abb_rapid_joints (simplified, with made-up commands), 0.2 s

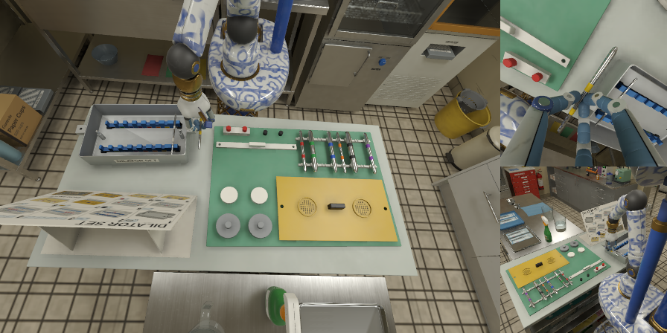R joints -3 12 -26 125 8 44 57, 385 -126 107, 0 1 -100, 7 -100 -1, 3, tips 0 -14 146, 5 4 146, -6 4 144. Torso joints 582. Base. Camera 811 1 732, -42 7 -91, -2 100 8
MoveAbsJ [-2.5,11.8,-26.4,125.4,8.4,44.4,56.7], v10, fine, tool0;
g_MoveTo 3.2;
Set_thumb [0.0,-14.0,146.4];
Set_index [5.5,4.5,145.5];
Set_middle [-6.4,4.5,144.5];
Set_torso [582.5];
Set_base [0.0,0.0,0.0];

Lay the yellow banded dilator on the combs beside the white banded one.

MoveAbsJ [4.3,15.2,-28.0,121.5,10.2,45.5,47.0], v300, fine, tool0;
g_MoveTo 0.0;
Set_thumb [0.0,-3.0,140.8];
Set_index [-5.0,-3.3,138.7];
Set_middle [2.8,-2.1,138.8];
Set_base [0.1,0.1,0.0];
